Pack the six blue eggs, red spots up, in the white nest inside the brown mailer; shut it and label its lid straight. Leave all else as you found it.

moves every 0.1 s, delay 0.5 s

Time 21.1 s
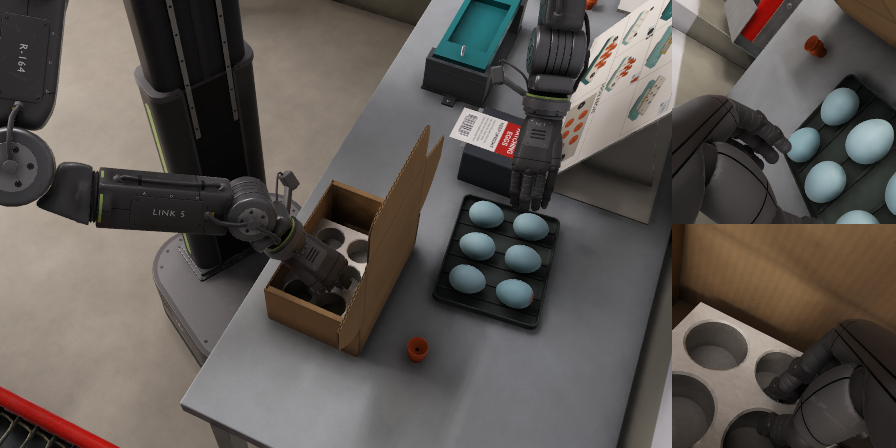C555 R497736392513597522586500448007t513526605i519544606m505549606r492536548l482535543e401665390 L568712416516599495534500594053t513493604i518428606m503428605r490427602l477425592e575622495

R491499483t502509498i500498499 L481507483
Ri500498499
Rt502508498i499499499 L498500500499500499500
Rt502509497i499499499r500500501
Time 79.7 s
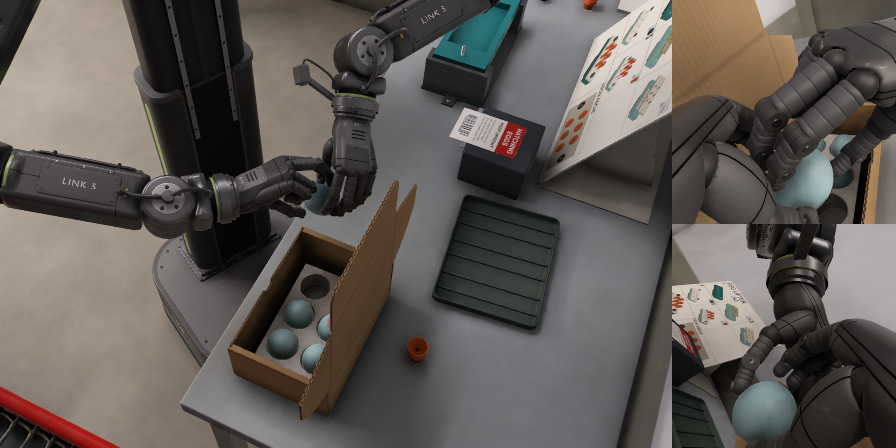C555 R493699405573568508560431541046t513510604i520568605m505569606r492534555l482533550e378663398 L496700405463589474474517595038t512485604i518434605m503435605r490441602l477439592e565653486

Rt501511499i499496500m500496499r500500497l501500498
Rt501512499i499495500m500495499
Rt501512498i500493499m500493499l501500498 Lt500492499i499506499m501503500
Rt500512498i500492499r500500498l500500498 Lt500497500i500502500m500501500
Rr500500498 Lt500501500i500499500m500499500r500499500l500499500
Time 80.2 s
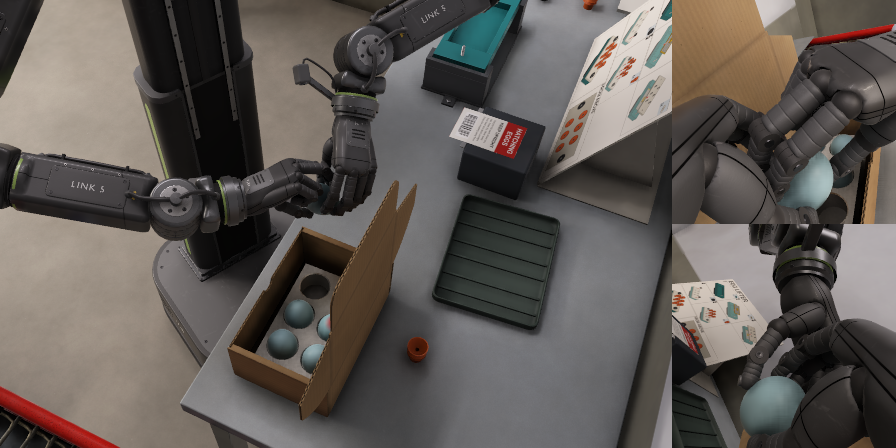C555 R494700405573568507560431541041t513512605i520565605m505565605r492534555l482533550e379664398 L496700406463589474474517595038t512485604i518434605m503435605r490441602l477439592e565653487

Ri499494499r500500498l500500498 Lt500501500i500498500r500498500l500498500
Rt501511499m500495499r500500498 Lt500502500i500498500m500498500r500497500l500497500
Rt501510499i499495499r500500498l500501498 Lt500502500i500498500m500497500r500497500l500497500
Ri499496499r500501498 Lt500506500i500495500m500494500r500493500l500493500
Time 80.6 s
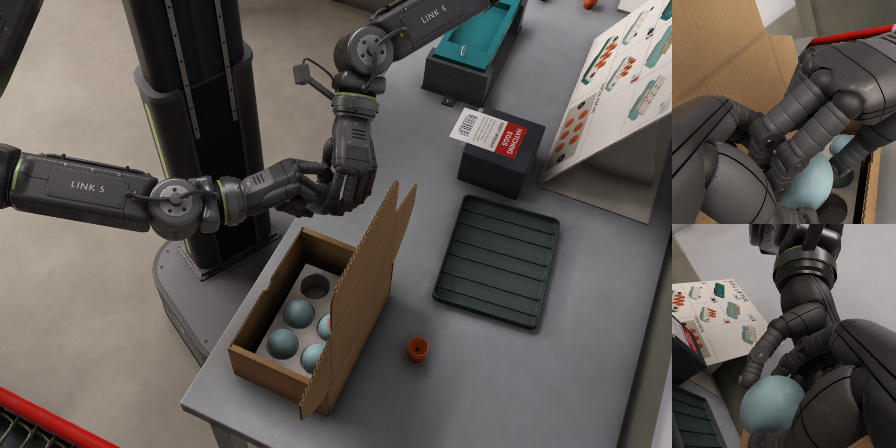C555 R494700405573568507560431541038t513513604i520564605m505564605r492533552l483533547e379664398 L496700406463589474474517595039t512486604i518434605m503435605r490441602l477439592e565653487

Rt501509499m500496499 Li500496500m500495500r500489500l500491500
Rl500501499 Lt501504500
Rt500510499r499501499
R499498501t500511499i500495500l500501499 L501499501l500498500
R491494497m500495499 L510499504
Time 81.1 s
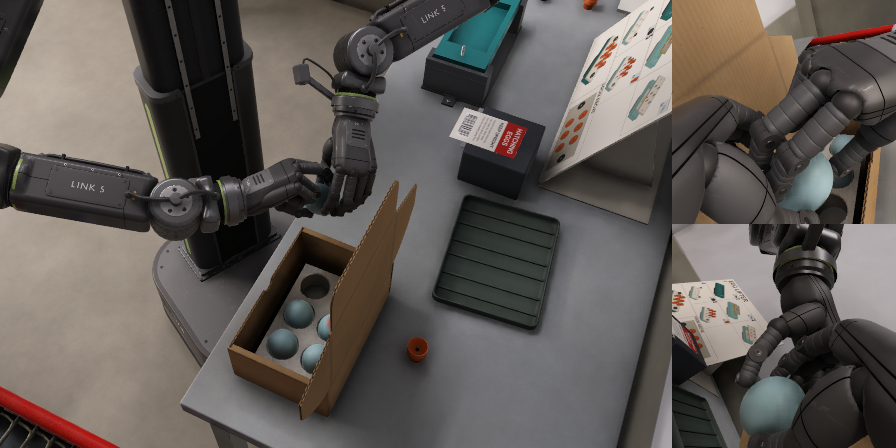C555 R494700405573568507560431541038t513513605i520563605m506563605r492533549l482533545e379664398 L496700406463589474474517595044t512488604i518432605m503432605r490438602l477436592e565653487

R484489494500501503500r500501499 L518499506
R486491493499501509500i499495499 L517499506
R493497493499502516500t500508499i499496499m499496499
R501504491499502520500t500507499i499497499m499497499r500500501
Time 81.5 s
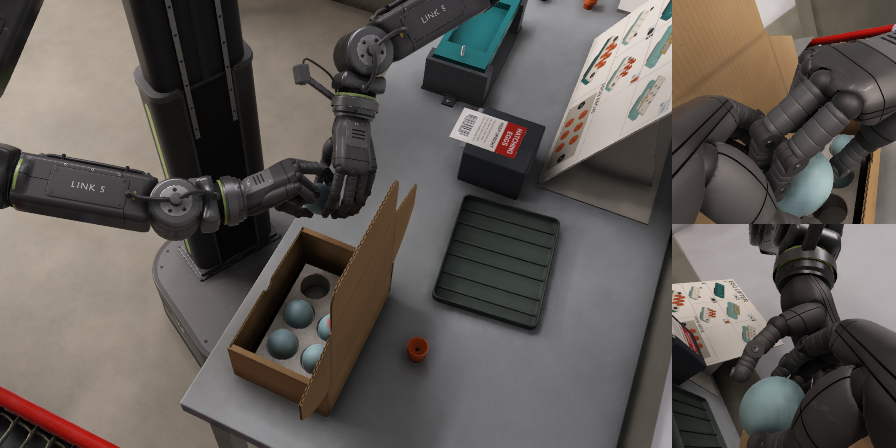C555 R494700405573568507560431541038t513513605i520563605m506563605r492535548l482534544e379664398 L496700406463589474474517595052t513493604i518428605m503428605r490428602l477427592e565653487

R503507489499503521500t500506499m500498499l500500501
R504509488499502522500t500507499m500497499r500500502l500499501
R505511488499502522500t501511498i500495499m500496499r500500501
R505512488499502522500t501513498i500494499m500494499r500501500
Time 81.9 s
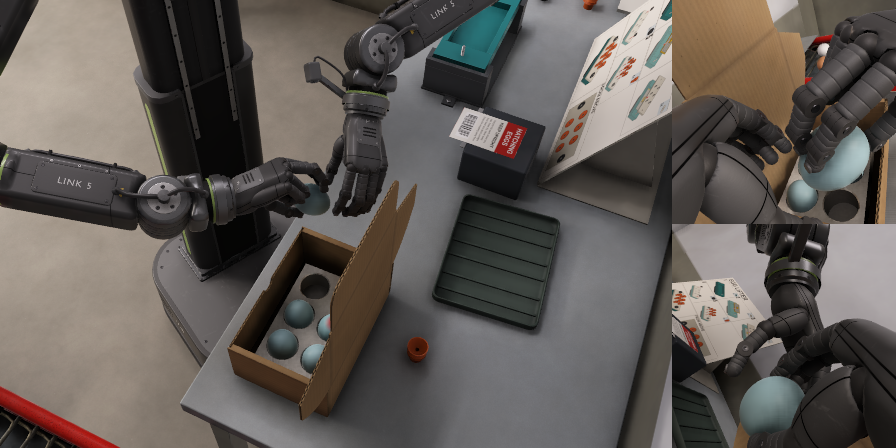C555 R490698403569572507564435541038t513513605i520563606m506564605r492535547l482535543e377656394 L501700407463589474474517595053t513493604i518428605m503428605r490427602l477426592e567651491

R504512487499503523500t501514498r500501499l500501499
R504512486498503523500r500501498
R504513486498503523500t500513498
R505514488498503523500t500512498 L499499502500500500500
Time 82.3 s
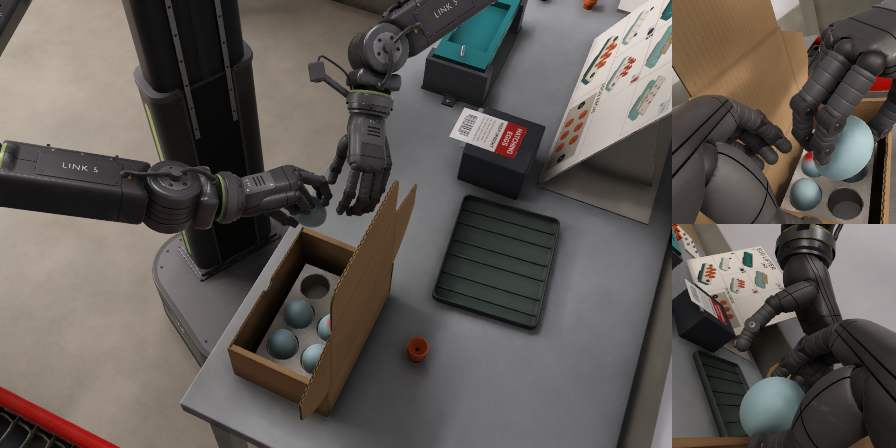C555 R491702399549587504579454540039t513512605i520563605m505564605r492535549l482534544e387640382 L501700407463589474474517595053t513493604i518428605m503428605r490427602l477426592e567651491

R504515491499502522500t500511499m500495499
R504521492499502517500i499495500
R503529493499501510500t501510499m500496499
R501536496 L499500501
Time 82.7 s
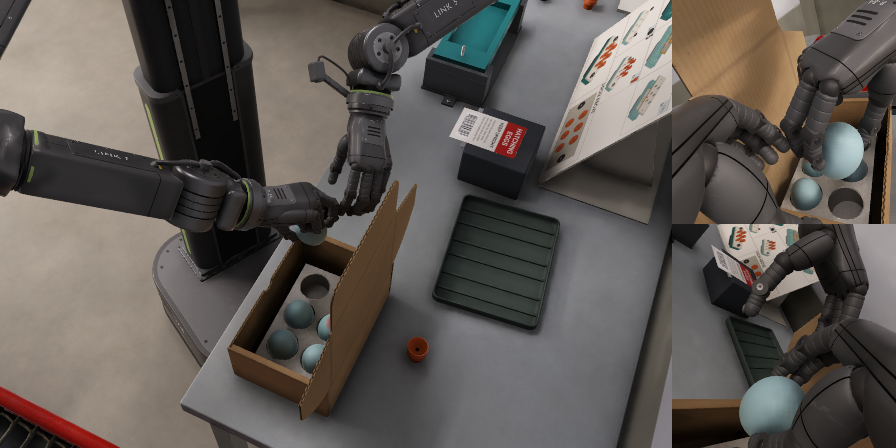C555 R492707394525597502589476538038t513513604i521563605m505563605r492536548l481535543e406621374 L502700407463589474474517595053t513493604i517427605m503428605r490427602l477426592e567651491

R499535499t501508499i499496499
R498524501t501507499i499497499m500497499r500499501
R499511501499500500500t500506499r500499502l501499501
Rl501499502
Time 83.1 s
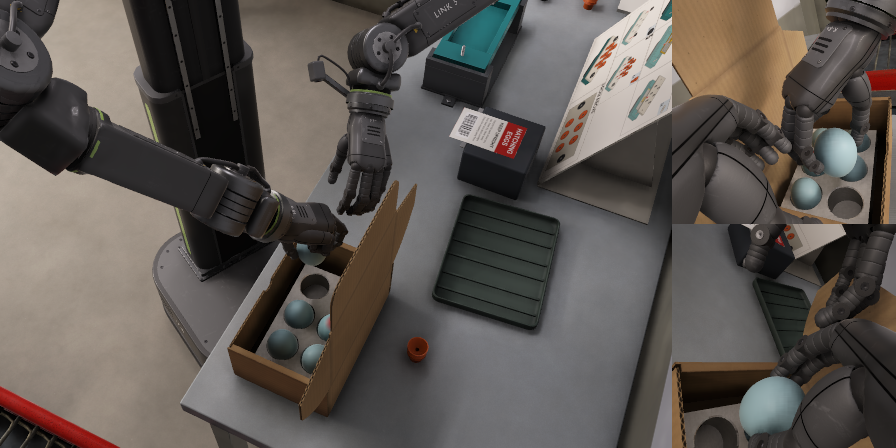C555 R492713390502600501594498535038t512513605i520563605m505564606r492536547l481535543e423615375 L502700407463589474474517595053t513493604i518428605m503428605r490427602l477426592e567651491

Rt500510499i500495499m500496499
R500499502t501513498i500494499m500494499r500500499l500501500
Rt501514498l500501499
Ri499494499r500501498 Lt500502500i500497500m500499500r500501500
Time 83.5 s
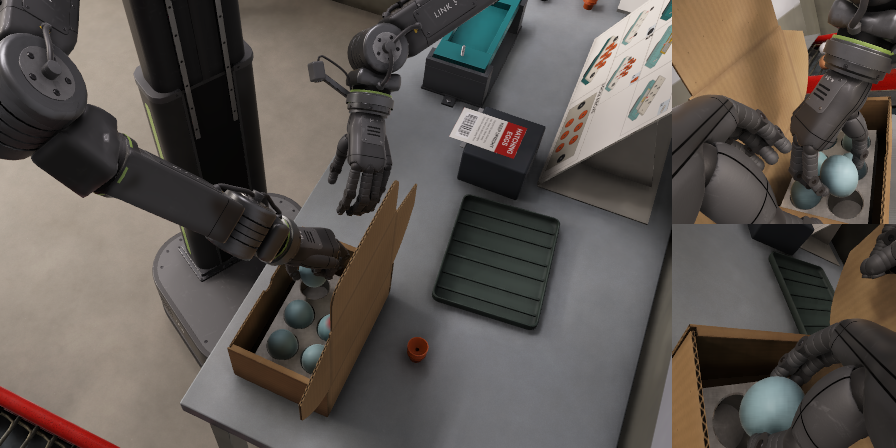C555 R492724389500600500594500535039t513513605i520564605m505564606r492536548l481535543e425623375 L501700407463589474474517595053t513493604i518428605m503428605r490427602l477426592e567651491

Rl500500499 Lt500507501i501492501m501494501r500514496l501506501
Lt500513500i501487500m502488501r501533481l503524497
Lt500515499i502488499m502485500r502535465l506541479
Li501492498m502488499r501524462l504534462
